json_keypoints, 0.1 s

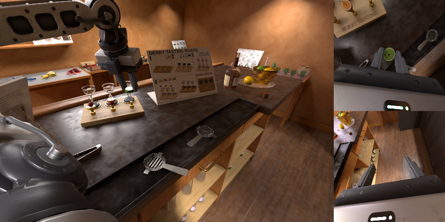R 531 -232 246, 84 12 -53, 14 -99 0, 76. L 315 483 212, 29 18 -94, 53 -85 0, 30. Base. Head 48 30. Camera 101 67 382, 58 64 -50, 74 -67 0
{"right": {"points": [429.7, -246.1, 310.1, 523.9, -184.5, 246.4, 537.1, -280.0, 246.4]}, "left": {"points": [281.1, 461.2, 325.0, 328.8, 461.8, 212.0, 302.0, 504.6, 212.2]}, "base": [0.0, 0.0, 0.000], "head": [0.836, 0.523]}

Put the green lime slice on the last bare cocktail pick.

{"right": {"points": [429.1, -246.1, 310.3, 523.4, -184.5, 246.7, 536.5, -280.0, 246.7]}, "left": {"points": [280.4, 461.2, 325.1, 328.0, 462.3, 212.2, 301.8, 504.2, 212.4]}, "base": [19.1, 0.0, 0.002], "head": [0.834, 0.523]}
